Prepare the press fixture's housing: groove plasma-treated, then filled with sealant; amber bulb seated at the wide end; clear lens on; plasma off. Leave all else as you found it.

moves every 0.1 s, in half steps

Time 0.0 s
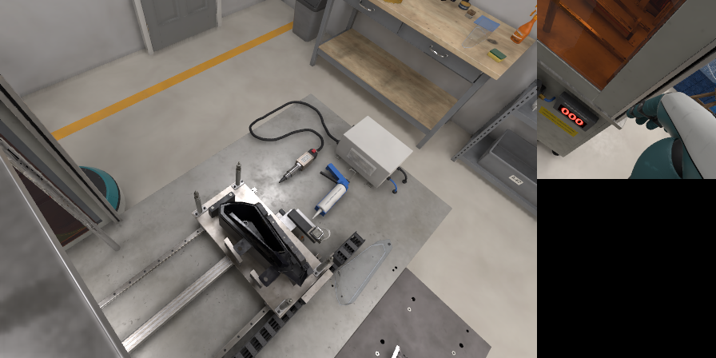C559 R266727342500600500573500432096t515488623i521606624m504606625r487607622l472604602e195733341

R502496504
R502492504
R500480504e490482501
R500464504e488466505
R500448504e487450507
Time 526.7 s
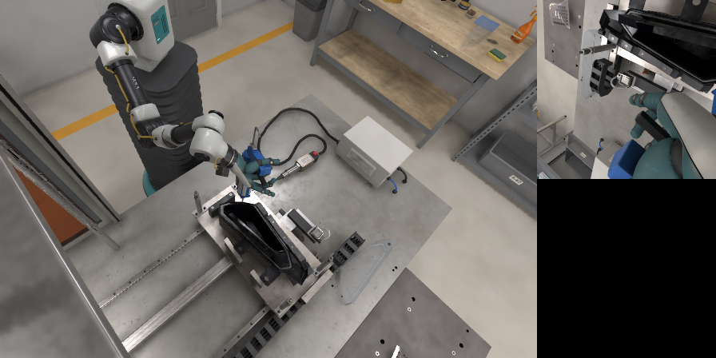C559 R523682365597507524504592460077t514510625i528622617m506582622r489548613l470562610e423699409

hold
hold
hold
hold
Ri494493504m498494502
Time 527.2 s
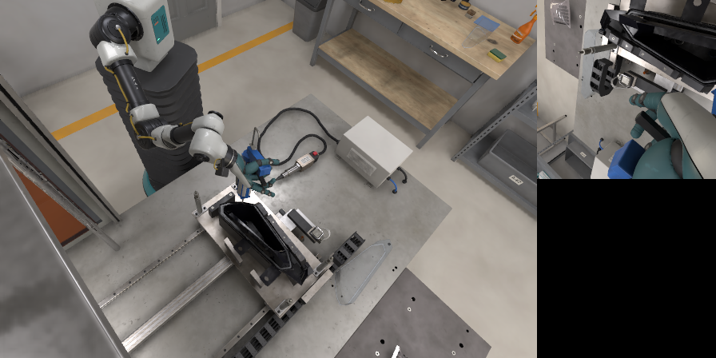C559 R523682365597506525504591459077t514510625i528622617m506582622r489548613l470562610e423699409

Ri493488506m497494502r501493496
Ri496487506m498488497r501492496
Ri500487505m500487496
Ri503486505m501488496r499492496
Ri504486504m501488495l500493499
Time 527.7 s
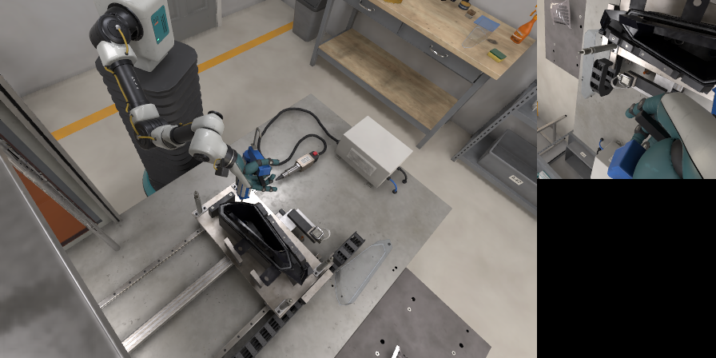C559 R523682365597506525504591459060t514511625i523605624m504567621r491547613l472563610e423699409

Rt498510500i502486503m500489494
Ri501486502m500489494
Rt499510500i501486501m500490493
Ri500486501m501490493
Rt500511500i499486500m501491492
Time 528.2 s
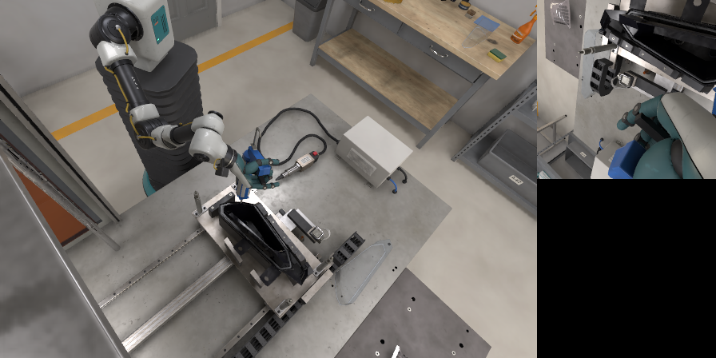C559 R523682365597506525504591459040t513511625i526582629m504550611r490543611l472561610e423699409

Ri498486499m501491492r499497498
hold
Ri501509500m500500503
Ri501506501m499509508
Ri501514499m499509508
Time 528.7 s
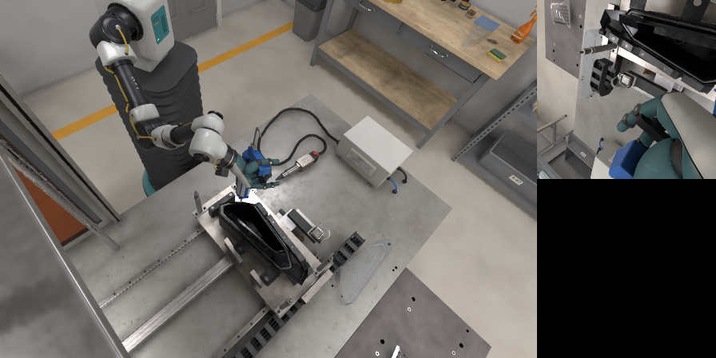C559 R523682365597506525504591459036t513511625i525581629m505543606r488542610l470561610e423699409

Ri501514498m500510507l502495499
Ri500514498m500510507
Rt499510500i501512497m500511506
Ri502509497m500511506r502496498
Rt498510500i503504499m500512505l503494499
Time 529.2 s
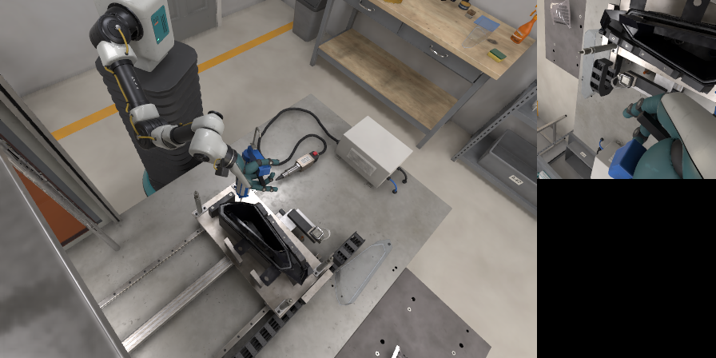C559 R523682365597506525504591459057t514511625i526604625m505562619r488544611l469561610e423699409

hold
hold
hold
Ri501507497m499512503
Ri502505497
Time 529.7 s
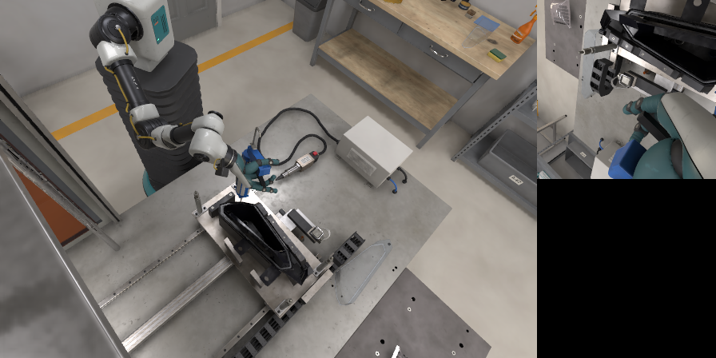C559 R523682365597506525504591459065t514511625i529608623m504573623r488544611l469561610e423699409

Ri503505497
Ri502505497
Ri502511494
Ri501511494
hold
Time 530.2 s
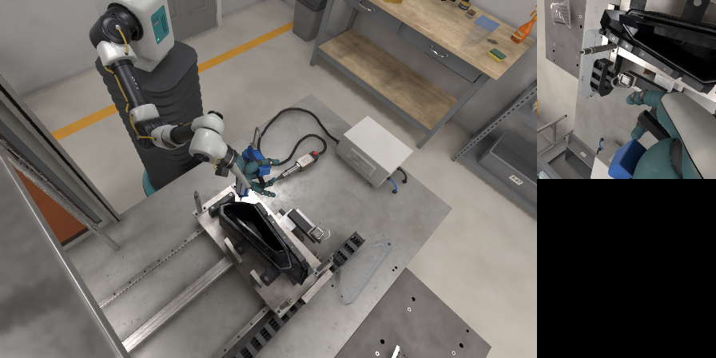C559 R523682365597506525504591459075t514511625i532621616m504582625r488544611l469561610e423699409

hold
hold
R488492501504496498500
R478490498505492492500
R476490498
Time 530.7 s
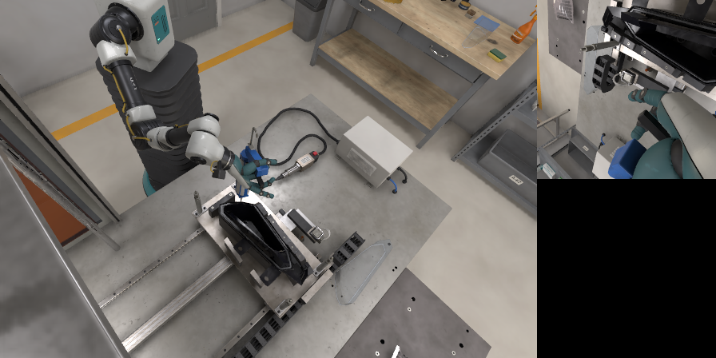C559 R521681364596502528509591460077t514511625i532624614m504582625r487544611l469561610e419699408

hold
R496492504502500502500
hold
hold
Ri491496503m500491500
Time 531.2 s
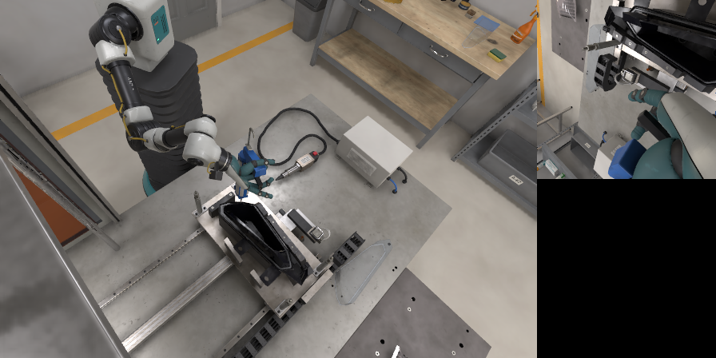C559 R520681364596501528511591460077t514511625i532624615m504581625r487544611l469561610e417700406

Ri490488506m499493501
R496494504i493488506m500487496
Ri499487506m501487496
Ri503486505m501488496
Ri503486504m501488495
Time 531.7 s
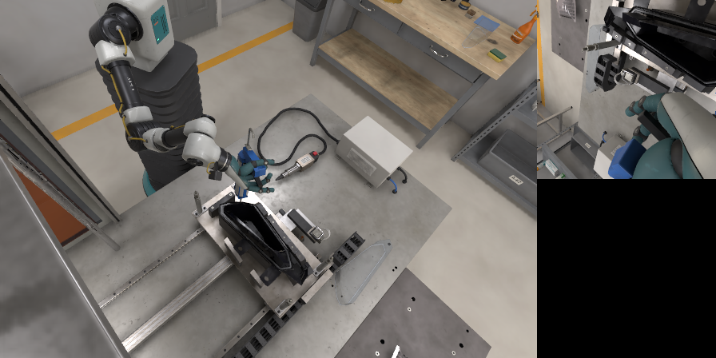C559 R520681364596501528511591460056t514511625i525603624m504562621r487544611l469561610e417700406

Ri502486503m501488494
Ri500486502m501489493
Ri500486502m500490493
Ri500486501m500490492
Ri499486500m500491492
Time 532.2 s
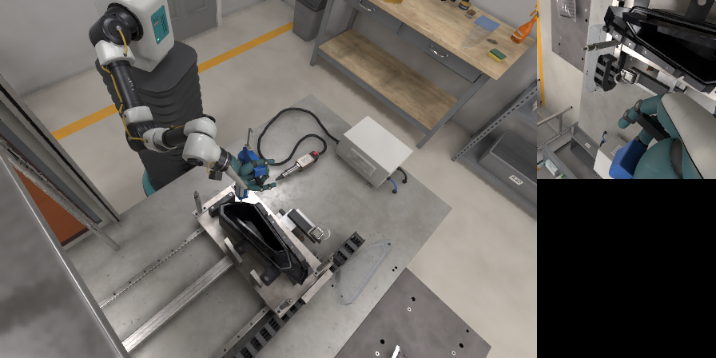C559 R520681364596501528511591460038t513511625i526584627m505544610r488543611l469561610e417700406

hold
Ri497487499m500492491
Ri496487498m501492491
Ri496488498m501493491
Ri499491499m501493491
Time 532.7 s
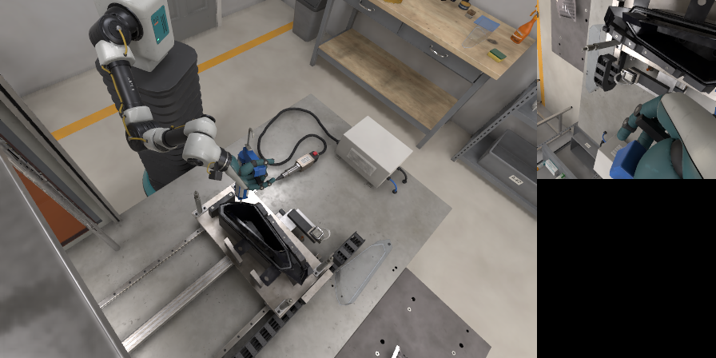C559 R520681364596501528511591460029t512510625i522569625m505538602r489542610l470560610e417700406

Rt501511500i500487497m501493491r501498499
Rl502496499
Rt502512500
Rt502513500i500495498
hold
Rt503513500i500496499
Rl500496500
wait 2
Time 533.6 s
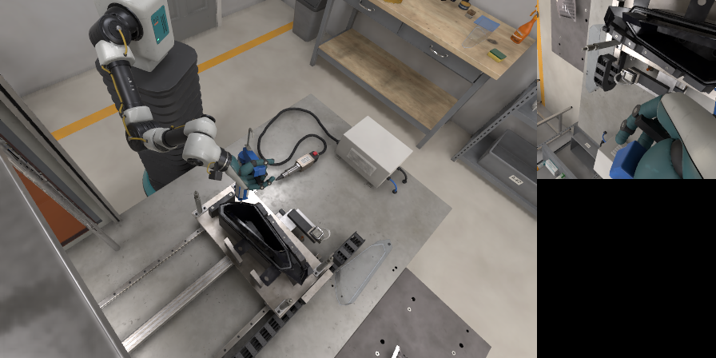C559 R520681364596501528511591460025t512510625i523563623m506537601r489541610l470560610e417700406

Ri500506499m499508508
Ri500510501
Rt501512500i500513502m499508508l502495499
Ri501513502m498509508
Rt499512500i502513501m499510508
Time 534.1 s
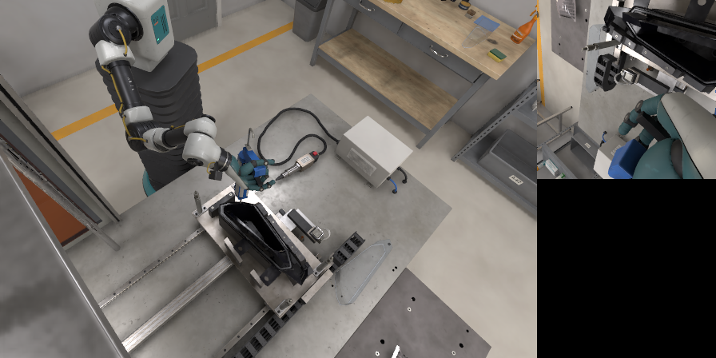C559 R520681364596501528511591460037t514511625i523579625m505547611r489543611l470561610e417700406

Rt498511500i503513500m500510507r501497498
Ri504513499m500511506l503494499
Rt497511500i504513498m500512506r501496498
Ri503513497m499512505
Ri501513496m499511503l504494499
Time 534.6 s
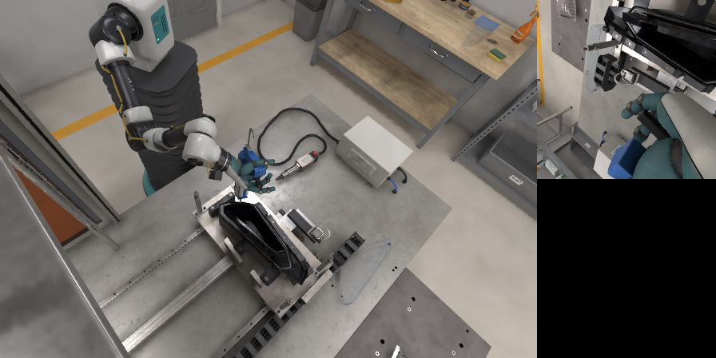C559 R520681364596501528511591460057t514511625i529601623m504566622r489544611l469562610e417700406

hold
hold
hold
R484492505504496502500
R469492505506494501500
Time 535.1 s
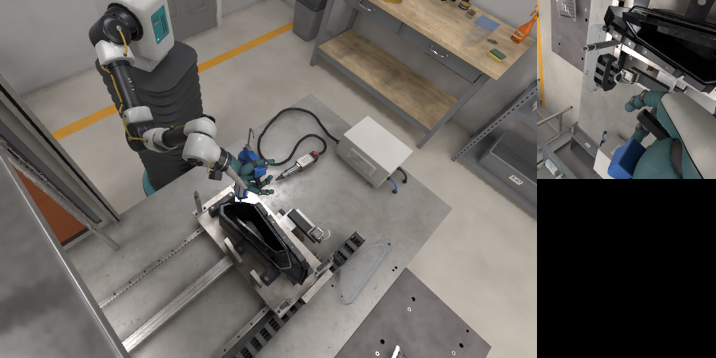C559 R520681364596501529511591461065t514511625i529610620m503572623r489544611l470563610e416700406

R470492503506494501500
hold
R496492504502498502500
R501494506
hold
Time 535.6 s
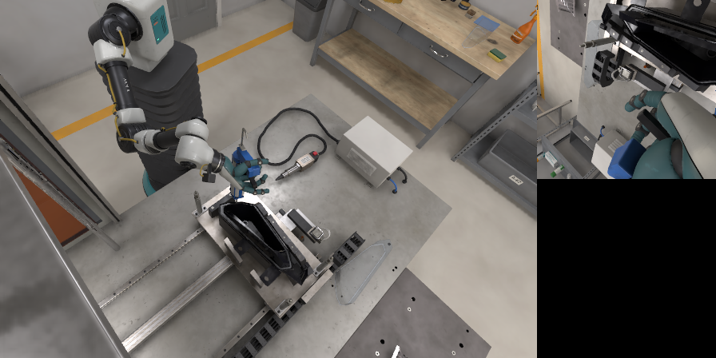C559 R516681364595499531513592462065t514511625i529610620m503573623r489544611l470563610e411699404

hold
hold
R494492501
hold
hold
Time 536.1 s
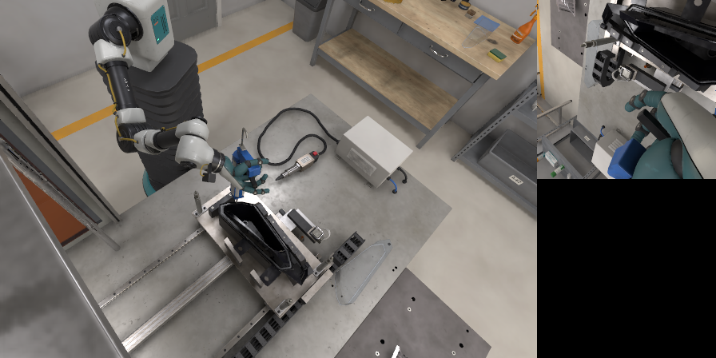C559 R516681364595499531513592462065t514511625i529610620m503573623r489544611l470563610e410699403

hold
hold
Ri493490503m500494502
Ri493487503m501488495
Ri497489503m501488495
Ri502486502m501488495
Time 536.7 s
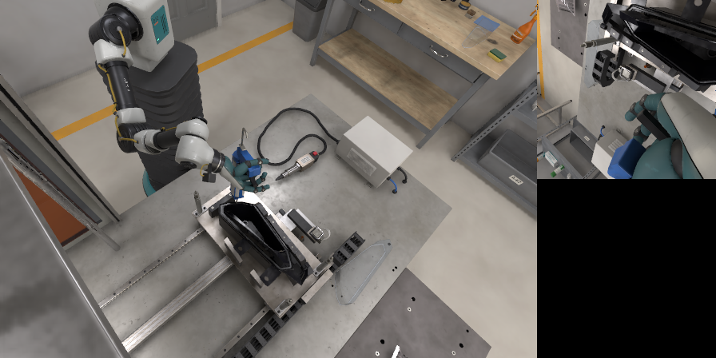C559 R516681364595499531513592462053t514511625i523598623m504562620r489544611l470563610e411699403

Ri503486501m501489494
Ri501486501m501489494
Ri499487500m500490493
Ri499487499m500490492
Ri499487498m501491492
